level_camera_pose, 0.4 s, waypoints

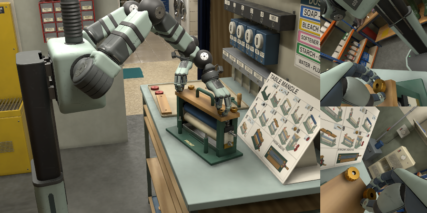R 207 544 1283, 0 100 -1, 53 -1 -85, 19, tips 14 24 104, 20 54 105, 5 57 105, -8 36 48. L 72 543 1547, 2 100 -6, 43 4 90, 18, tips 12 -25 104, 21 -58 106, 5 -54 105, -8 -35 50. Base. Camera 1605, -1 38 93, 100 3 0
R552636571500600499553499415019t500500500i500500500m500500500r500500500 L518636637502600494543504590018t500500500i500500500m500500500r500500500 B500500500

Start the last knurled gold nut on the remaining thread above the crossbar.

R551636571500600499554499416018t500500499i499500500m500501500 L518636638501600495542504591017i501500500m500499500
